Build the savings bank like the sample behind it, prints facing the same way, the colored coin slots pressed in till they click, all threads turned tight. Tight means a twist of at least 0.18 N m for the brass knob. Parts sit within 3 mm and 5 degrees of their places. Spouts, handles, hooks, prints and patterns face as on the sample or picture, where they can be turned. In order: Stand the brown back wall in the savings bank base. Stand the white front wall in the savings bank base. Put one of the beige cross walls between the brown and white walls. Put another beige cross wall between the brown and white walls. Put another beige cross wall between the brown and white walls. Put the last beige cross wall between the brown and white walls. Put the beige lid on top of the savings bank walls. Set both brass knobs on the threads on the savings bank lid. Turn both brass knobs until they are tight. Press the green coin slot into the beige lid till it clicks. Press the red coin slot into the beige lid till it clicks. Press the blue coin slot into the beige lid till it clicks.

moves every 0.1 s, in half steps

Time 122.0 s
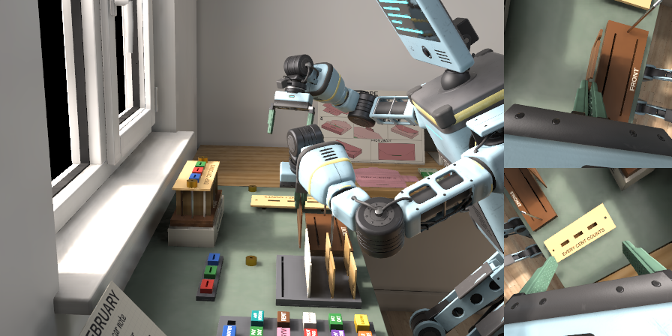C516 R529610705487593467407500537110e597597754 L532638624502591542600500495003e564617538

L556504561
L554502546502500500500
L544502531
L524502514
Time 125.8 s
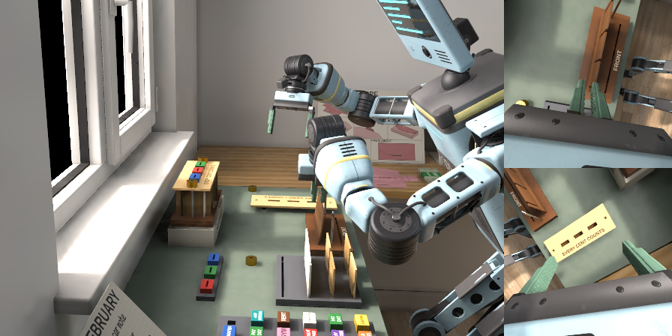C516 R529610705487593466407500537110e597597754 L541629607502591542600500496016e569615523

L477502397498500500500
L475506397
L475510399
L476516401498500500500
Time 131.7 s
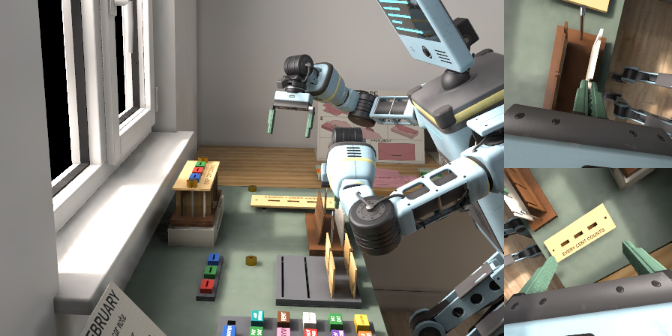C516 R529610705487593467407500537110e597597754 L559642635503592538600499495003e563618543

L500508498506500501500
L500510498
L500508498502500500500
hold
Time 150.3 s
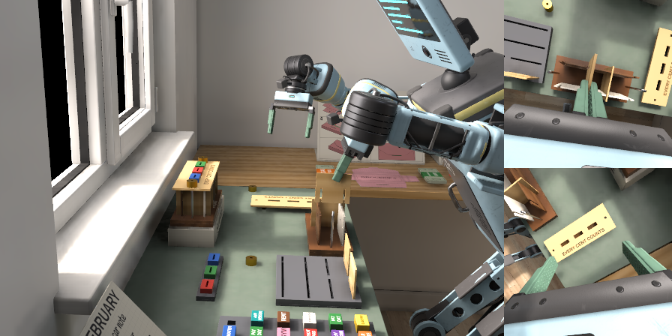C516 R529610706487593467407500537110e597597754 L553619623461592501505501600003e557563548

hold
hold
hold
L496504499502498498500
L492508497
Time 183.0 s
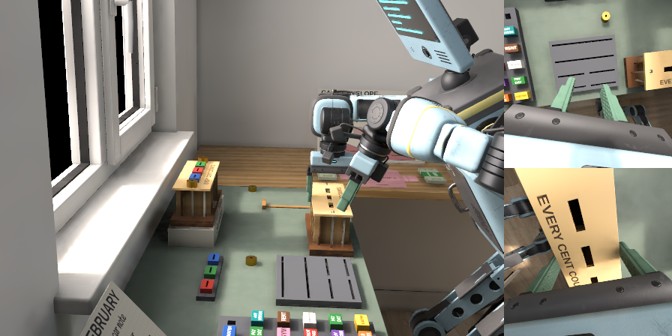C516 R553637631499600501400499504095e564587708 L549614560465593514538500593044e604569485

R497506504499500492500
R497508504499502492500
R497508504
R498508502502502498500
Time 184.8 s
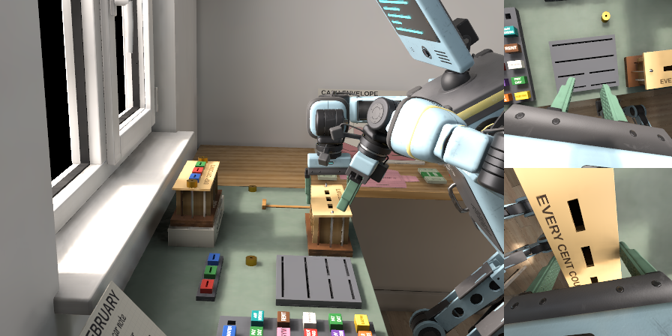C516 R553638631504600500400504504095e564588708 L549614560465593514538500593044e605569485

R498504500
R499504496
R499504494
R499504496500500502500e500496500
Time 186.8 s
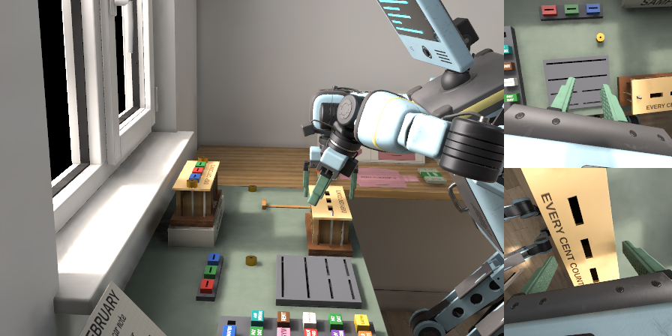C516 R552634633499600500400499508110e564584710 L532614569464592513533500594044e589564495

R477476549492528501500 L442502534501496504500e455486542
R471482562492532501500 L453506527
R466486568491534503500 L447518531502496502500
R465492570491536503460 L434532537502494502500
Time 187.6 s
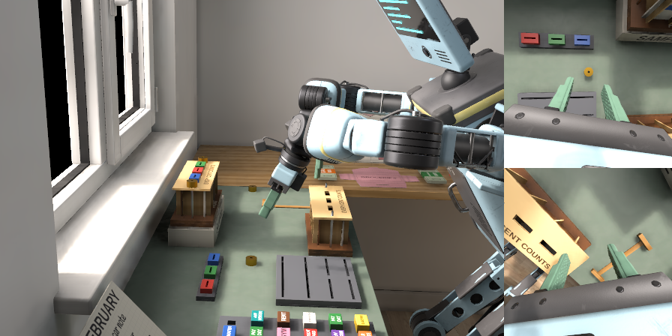C516 R538628662492599489416499554057e577585737 L506629584459591510524500597048e569567514

R467498562495534507500 L471594516501492504500
R469500560495534507500 L480592509501492504500
R468500564495534507500 L487574506
R466498568493534507500 L493554505500496502500
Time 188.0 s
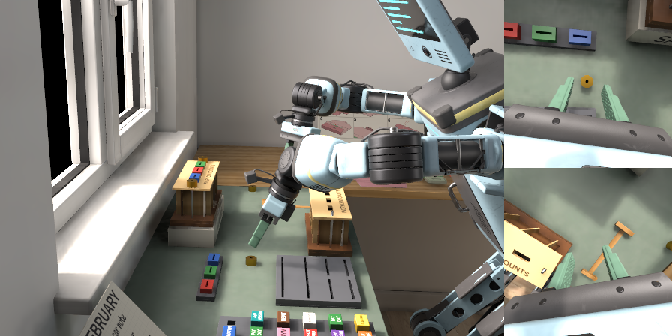C516 R531628675484598488432498574048e584586745 L501648586457590508519500598048e564576520

R466498566493536507500 L498528502
R468500564495536507500 L500508500
R471500558495534507500e527494524
R471502558495534507500
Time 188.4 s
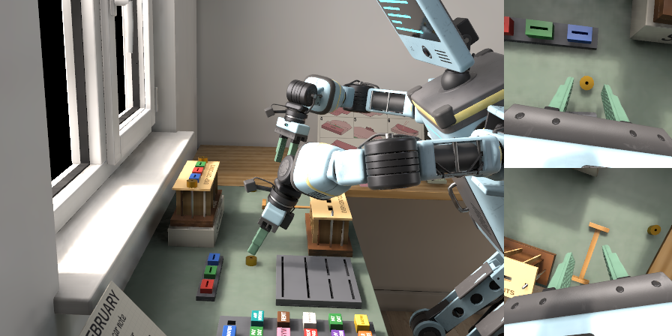C516 R524628689476596489454499589048e591586751 L501652586456590508518500598048e564579521

R465504570497532508500
R459508583497532508500
R462512581497532510500
R464518576499534510500
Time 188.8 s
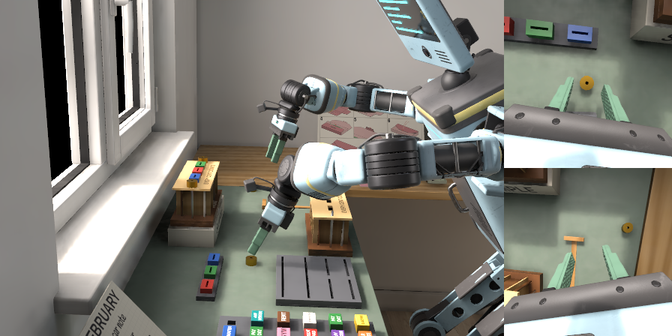C516 R516630706468594493478500597048e596587755 L501652586456590508518500598048e564579521

R468528568501536510500
R468536564501536510500
R473546559501534510500
R476552553501534510500
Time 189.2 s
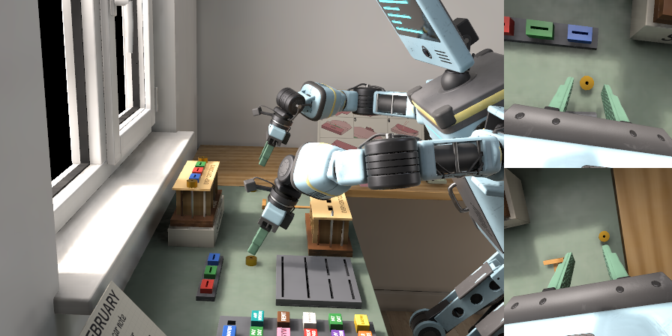C516 R509637719460592502504499600048e599590756 L501652586456590508518500598048e564579521

R482560542501536508500
R485562530501532508500
R491554519501522506500e497514495
R497542508501512504500
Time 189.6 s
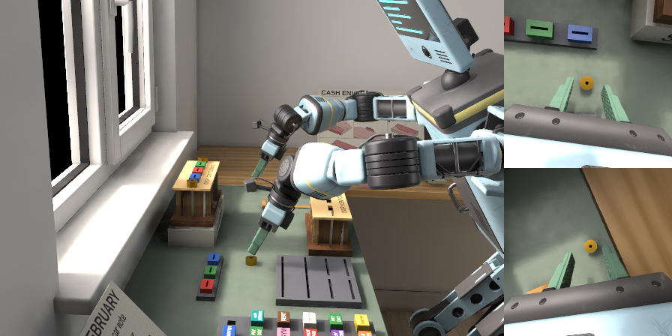C516 R506650727457589512526500597048e599595756 L501652586456590508518500598048e564578521

R498522502
hold
hold
hold
hold
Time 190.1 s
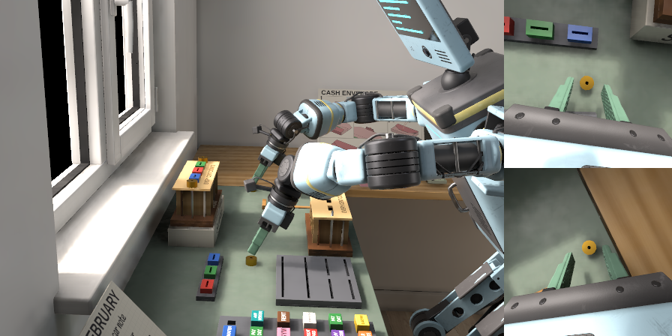C516 R506653727456589513528500596048e598596755 L501652586456590508518500598048e564578521

R491516505 L498518500e497502506
R483534508500498498500 L496536501502500500500
R485542506 L494544501
R493540503500500500500 L496538501
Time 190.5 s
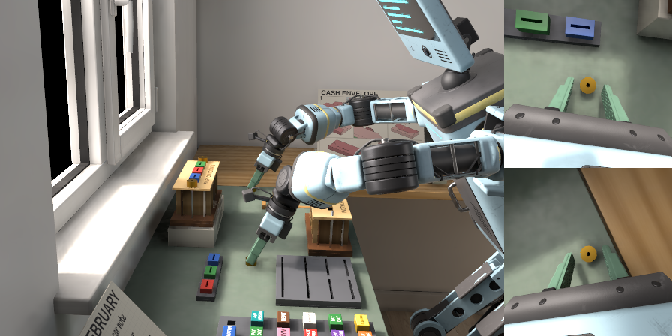C516 R503660728457589513527500596048e597598754 L500659586456589508518500598048e563581522

R500524500 L498522502500502500500
hold
R500500500
R500500502500500500460 L502500498500500500460
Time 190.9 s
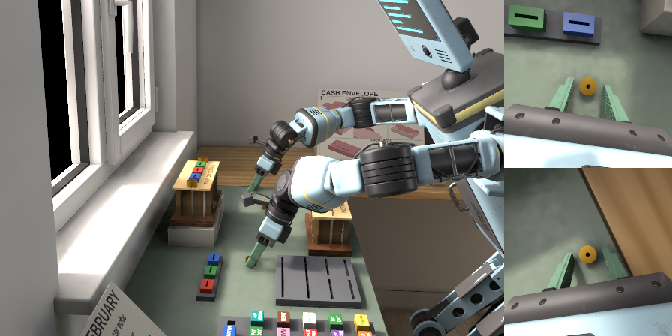C516 R503662728456589513527500596048e597599753 L500661587456589509519500598048e562583523

R500500500500500500460 L500500500500500500460
R500500500500500500460 L500500500500500500460
R500500500500500500470 L500500500500500500468
hold
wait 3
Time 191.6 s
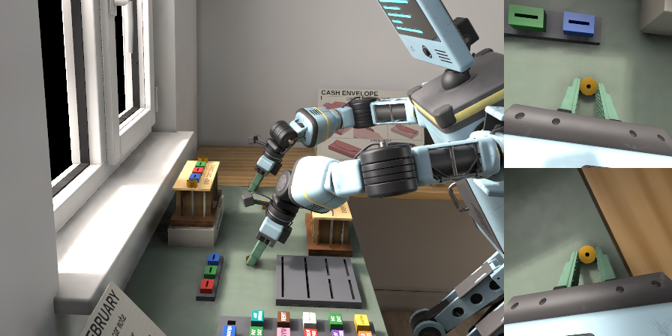C516 R503662728457589513527500596027e597599753 L500661587456589509519500598027e563583523

R502478498500498500500 L502478500
R505454495500494500500 L504454501500504500500
R508426487500482500500 L510426503500514500500e513456480
R516410476500470500500 L521412505500524500500e518450474
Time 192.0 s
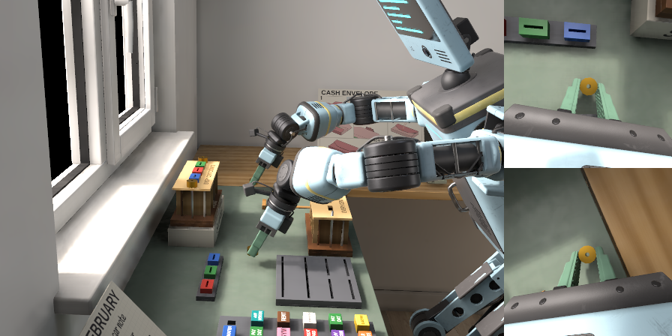C516 R504653727456589510521500598027e598596755 L501652587457589511523500597027e564578520

R528404464500464500500e510480512 L533404507500528500500e525452467
R540410451500462500500e523466520 L549410509500530500500e527456466
R551424441500462500500e522462517 L565420514500530500500
R559436432498464500500e518472513 L575434513498528500500
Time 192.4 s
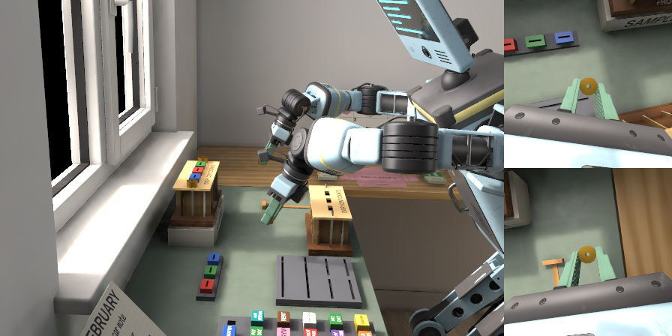C516 R512634717454589498494499600027e603589759 L511632589460589520544500590027e570568513

R564456423498464498500e517482511 L579452516500526500500
R569470417500464498500 L577470515500524498500
R571486414500464500500 L563486511500518498500
R573494416500464500500 L553496510500512500500
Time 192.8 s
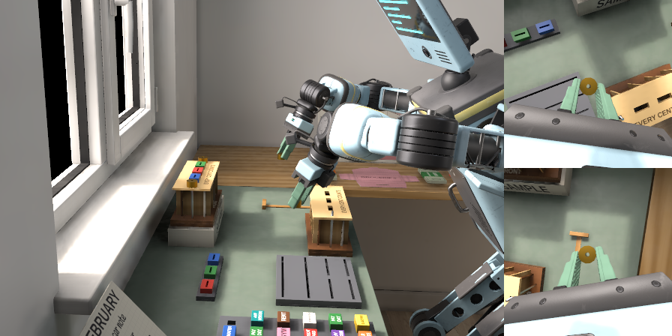C516 R525626702456589488471499596027e606586761 L525625592463589526558500582027e575565508

R573500416498464498500 L565500514500516500500
R573502416498464498500 L584502517500522500500e514496486
R573504414500464500500 L595506516500526500500e514498488
R573506416500464500500 L593510516500526500500e509504491
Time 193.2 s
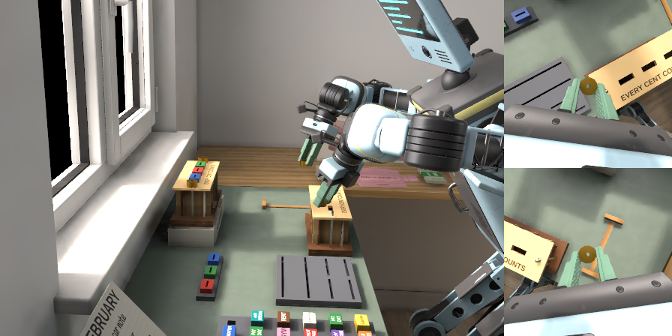C516 R543626681462589475443499582027e605587760 L544625596468589532570500571027e578565505

R571508418500464498500 L571514513500520498500e505504495
R566510425500466498500 L541516508500512498500
R548514447500476500500 L518512505
R529516468498486500500
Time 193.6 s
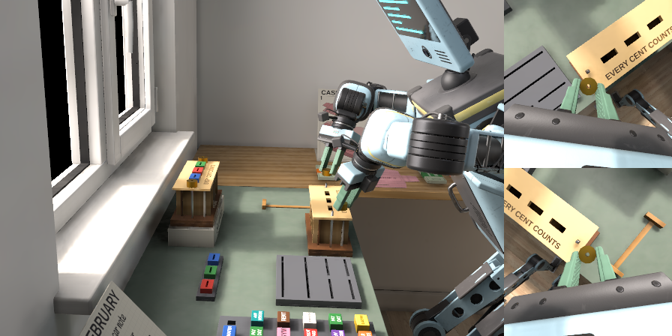C516 R557628666470589467426499567027e599588757 L554628598472589535577500564027e578566504

R514512486
hold
R500500500
R498500500500500500500
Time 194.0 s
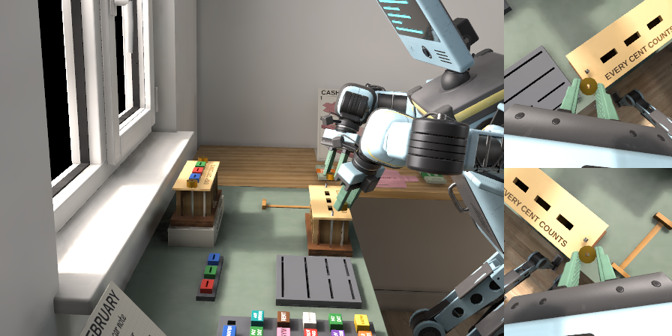C516 R559630664471589466424500565027e599589757 L554628598472589535577500564027e578566504

L498500502
L491504509
L482506515
L477506521
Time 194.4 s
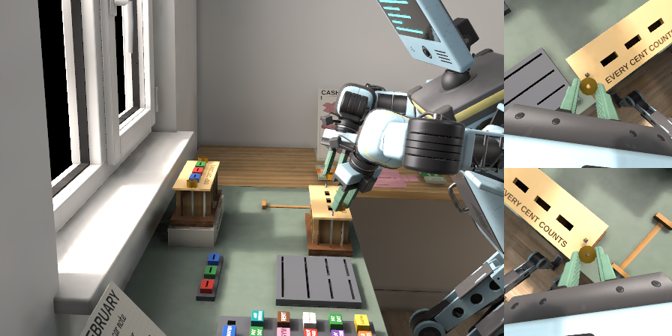C516 R558630664471589466424500565027e599589756 L553629599472589535577500564027e576566506

L477506519
L486510512
L495514503
L502516500
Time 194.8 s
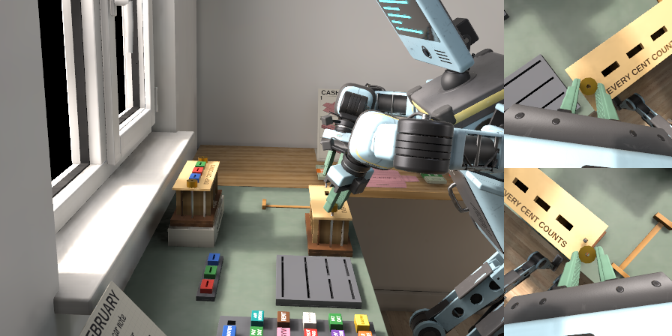C516 R558630664471589466424500565027e599589756 L549631602472589535577500564027e573567509

L502518500
hold
L502520498498500498500
hold
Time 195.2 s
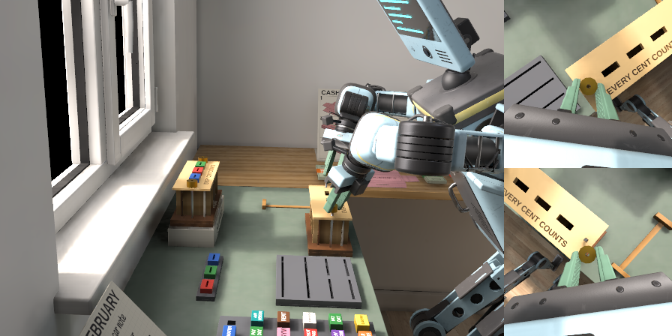C516 R559630664471589466424500565027e599589756 L549631602470589535577501564027e574568508

hold
L502512500
L502504500
R500498500 L502496500e499486504
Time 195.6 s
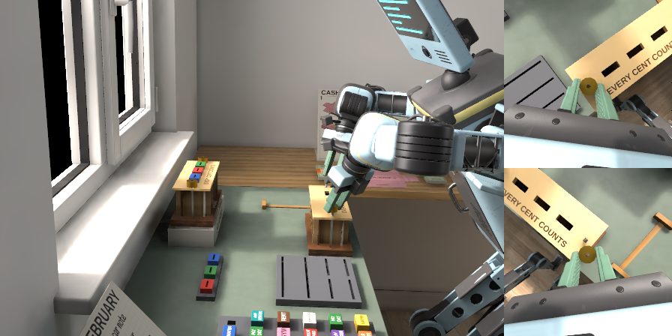C516 R558630664471589466424500565027e599589756 L549631602471589535577500564027e574568508

L502490498
L500488500
hold
hold
hold
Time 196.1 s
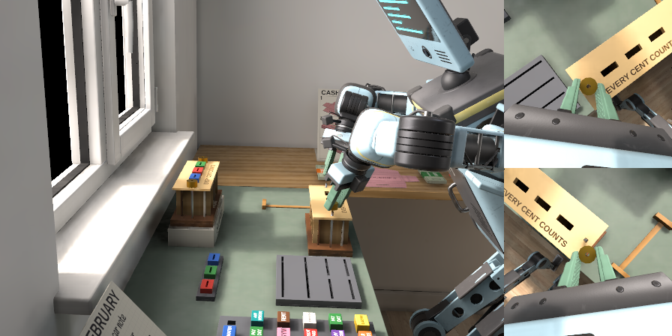C516 R558630664471589466424500565027e599589756 L549630602471589535577500564027e574566509

L502500500
L502502502
hold
L500502500
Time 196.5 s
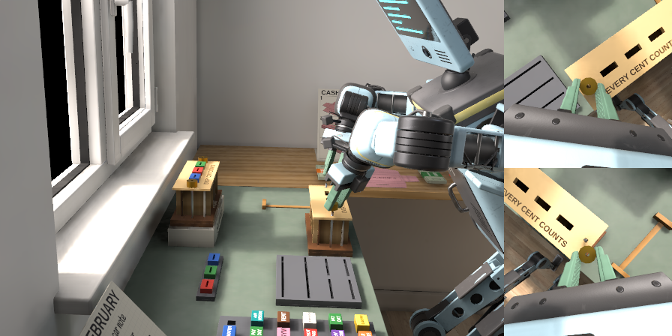C516 R558630664471589466424500565027e599589756 L549630603471589535577500564027e574566509

L500506500
R500500500 L500514500
L500516500
L500516500
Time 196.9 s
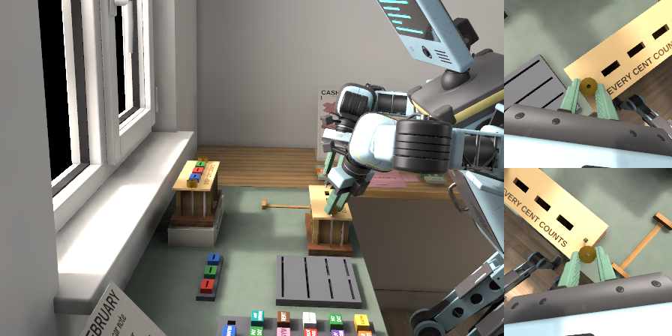C516 R558630664471589466424500565027e599589756 L549633603471589535577500564027e573567509

L500510500
hold
hold
R491502491
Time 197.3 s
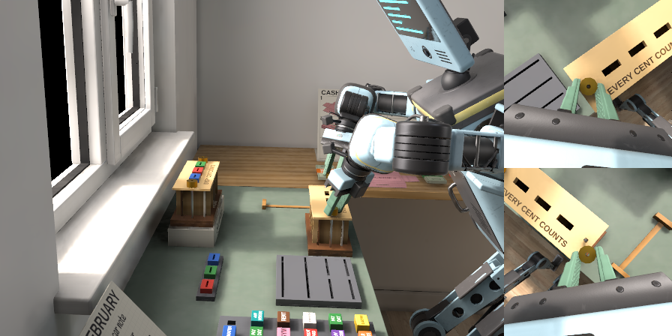C516 R558630664471589466424500565027e599589756 L549633602471589535577500564027e573568509

R483502479
R481504475
R483504479
R490508488e487500490
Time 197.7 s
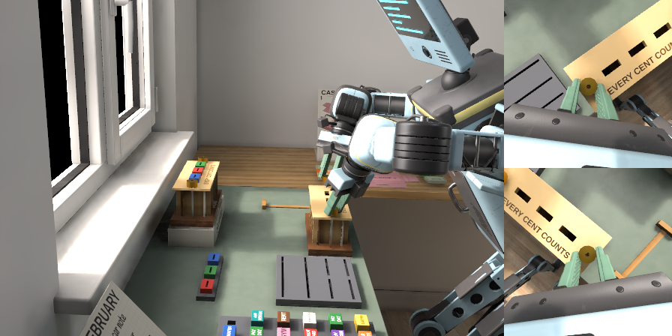C516 R555631659471589466424500565027e593590752 L549633602471589535577500564027e573568509

R495514495e496500497
R498516500
R500518500
hold
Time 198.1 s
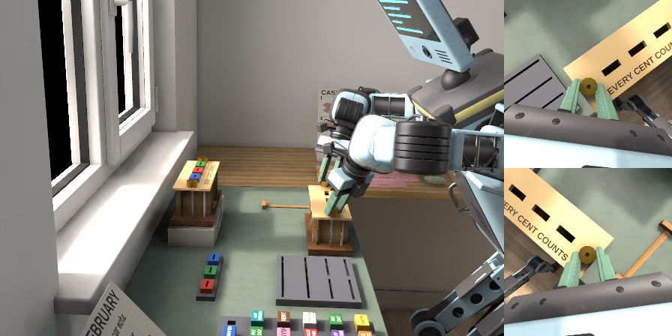C516 R554634659471589466424500565027e593591752 L549633602471589535577500564027e573568509

R500504500
hold
hold
R500504500500500500516 L500504500500500500515
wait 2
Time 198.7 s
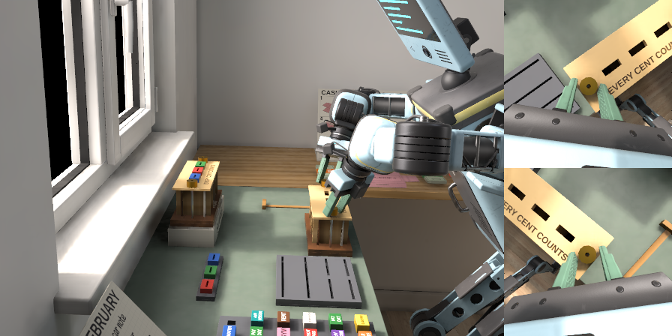C516 R554634659471589466424500565038e593591752 L549634602471589535577500564035e573568509

hold
R500498500502500498500 L500498500496500497500
R500500500507500493500 L500500500493500493500
R500500500514500488500 L498502500487500490500
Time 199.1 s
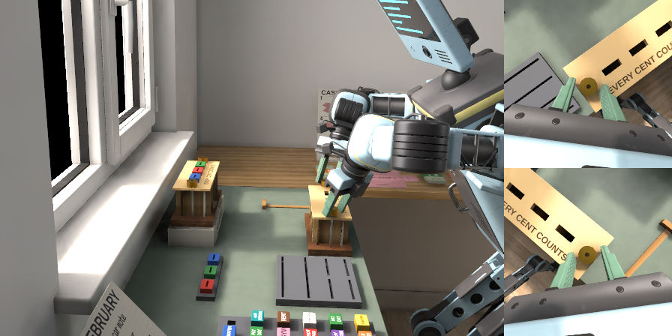C516 R554634659472591468424500565043e592591751 L549634603473591532577500564042e572567510

R500502500521500483500 L498502498480500485500
R500502500523500481500 L500500498477500480500
R500500498523500479500 L500500500475500480500
R502498498523500479500 L500502500475500480500
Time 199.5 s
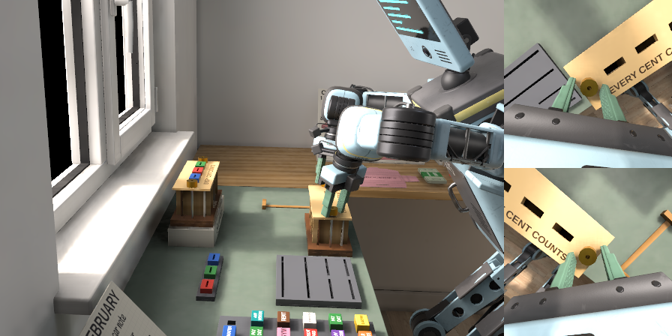C516 R554635659485597483424500565043e583588743 L549634602486597517577500564042e567563519

R502498500525500479500 L500502498477500480500
R500500500521500481500 L500500498480500483500
R500500500516500486500 L500498500484500487500
R500500500509476493500 L500498500491478493500e494484523
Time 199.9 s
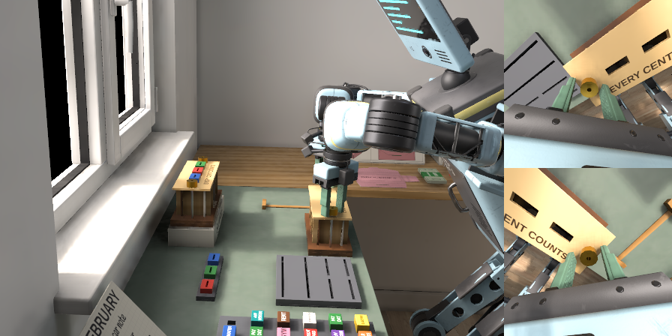C516 R554635659499600499424500565043e576585735 L549634602499600502577500564042e563562528

R500500500504432499500e495492493 L500500500496440497500
R502500500502400500500 L500500500500414500500
R500500500500388500500 L500500500500404500500
R500500500500388498500 L500502498500404500500
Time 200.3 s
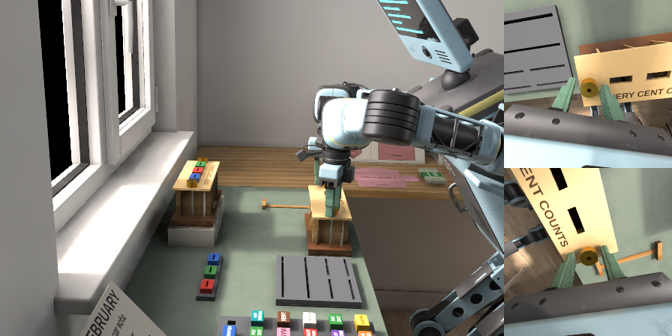C516 R555635659500600500400500506043e575585734 L549634602500600500531500595042e563559530

R500500500500388498500e500496500 L500500500500404500500e503484505
R500500498500390500500 L500500500500404500500
R500500500500390500500 L500500500500402500500
R500500500500388500500 L500500500500404500500
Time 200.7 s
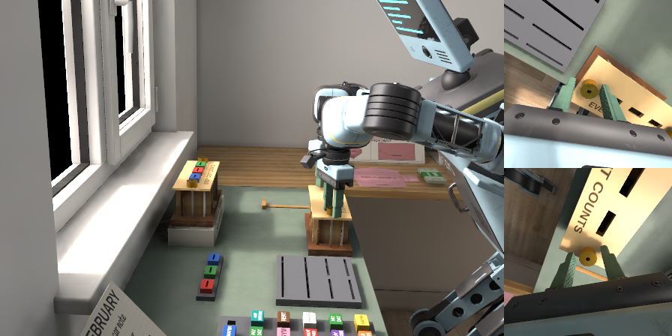C516 R555635659500600500428500430043e575585734 L549634602500600500460500592042e564556531

R500500500500388500500e500498500 L500500500500404500500e503484507
R500500500500390500500 L500500500500404500500
R500500500500388500500 L500500500500402502500
R500502500500388500500 L500502500500424500500e503486507
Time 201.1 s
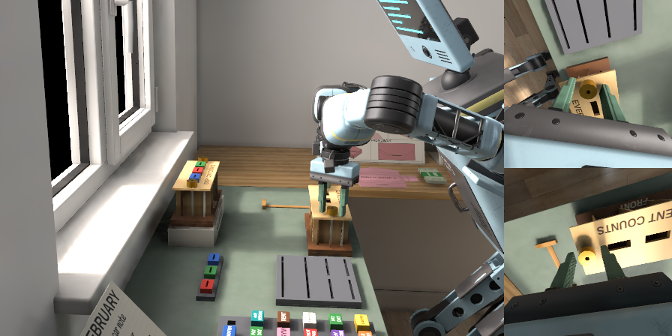C516 R555635659500600500504500400043e575585734 L549634602500600500409500542042e564553532

R500500500500390500500 L500500500500464500500
R500500500500390500500e500494500
R500500500502388500500
R500500500502414500500
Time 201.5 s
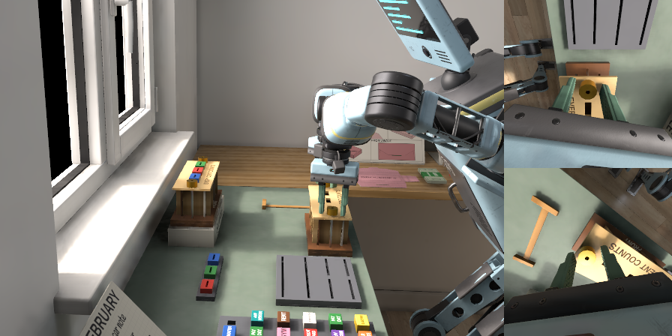C516 R554635659500600500577500436043e575585734 L549634602500600500404500527042e565552533

R500500500500458500500
hold
hold
hold
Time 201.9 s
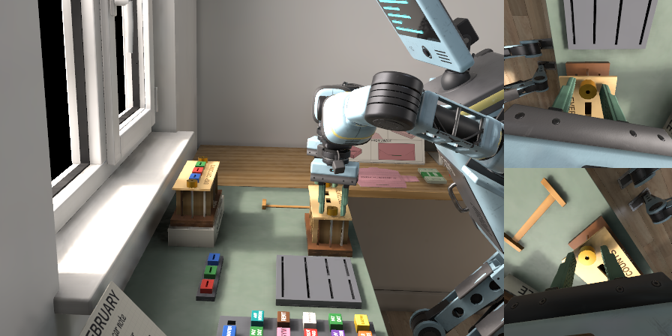C516 R554635659500600500587500451043e575585734 L549634602500600500404500527042e565552532

L501500504
R498500500500500498478 L501500506502500500478
R498502502 L499500506
L500502502500500500500
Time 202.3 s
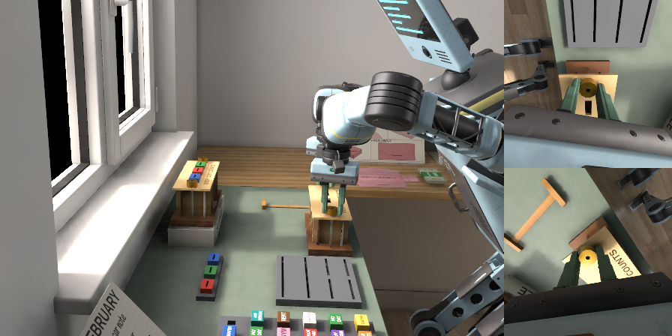C516 R554635659500600500587500451028e575585734 L549634603500600501404500527027e564552533

R500502500
hold
R500502500500500500493
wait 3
R500502500500546500500 L500502502500544500500
R500502500500590500500 L500502502500590500500
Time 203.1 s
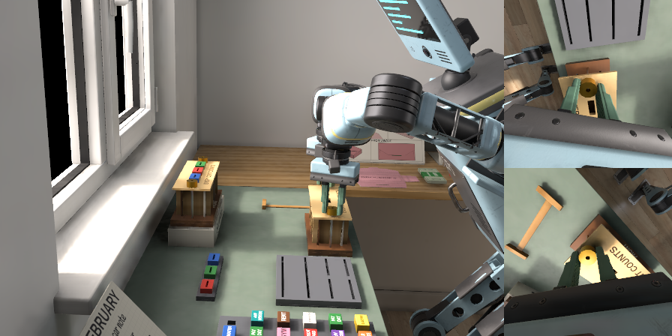C516 R554635659500600500574500433027e575585734 L549634603500600501412499548027e564552533

R500502500500608500500e500496500 L500502502500608500500e495518495
R500502500500610500500 L500500502500610500500
R500502500500610500500 L500500502500610500500
R500502500500610500500 L498500502500610500500e496514497
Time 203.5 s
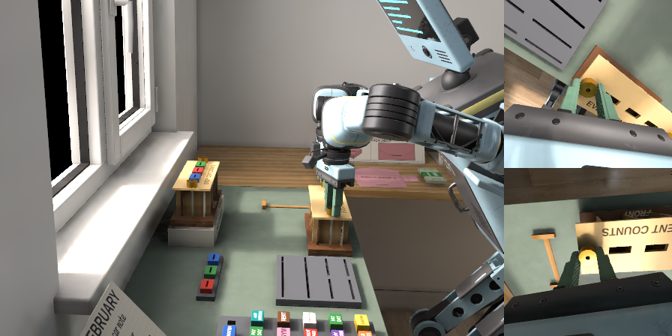C516 R554635659500600500502500400027e575585734 L549634603500600501474499596027e563557531

R500502498502610500500 L497500504500610500500
R500502498502610500500 L497500504500610500500
R500502498500608500500e498496500 L499500504500610500500e494516499
R500502498500610500500 L499500504500610500500
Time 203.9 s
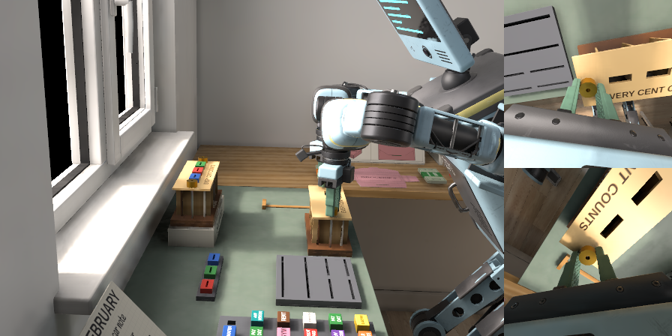C516 R554635659501600501428501430027e575585734 L549634603500600500552500585027e563560530

R500502498500610500500 L499500504500610500500e498508498
R501502496500610502500 L499500506500610500500
R499500496500608502500 L499500506500610500500
R499500496500608500500e498496498 L499500506502610500500e496514497
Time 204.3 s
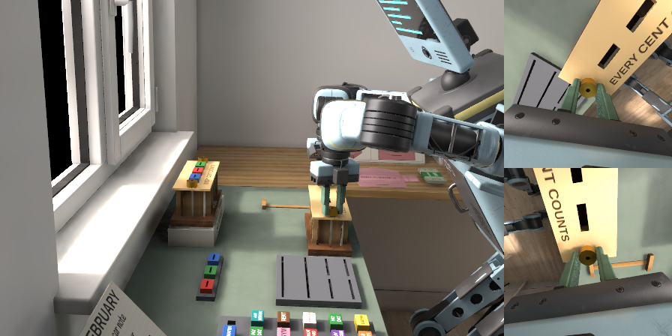C516 R554635660500600501400501495027e575585734 L549634602500600499595500531027e562562529

R499500496500610502500 L499500506502610500500
R499500496500610502500 L501500506502610500500
R499500496498608502500 L501500506502610500500e498510500
R498500498500610502500 L501498506502610498500
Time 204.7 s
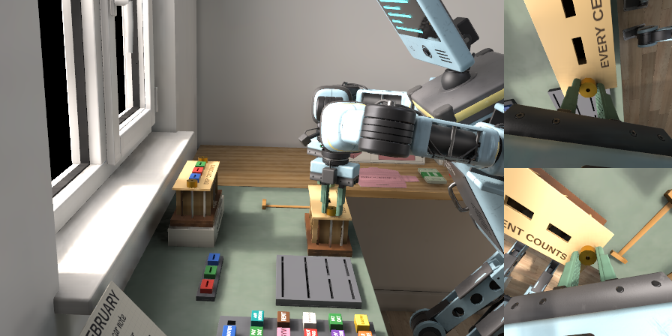C516 R555635659501600501435500576027e575585734 L549634602499600500583500444027e562565529

R496500497500610502500 L501498506500610498500
R496500497500610502500e498496500 L501498506500610500500e496508499
R496500497500610502500 L501498506500610500500
R496500497500610502500 L501498504500610498500
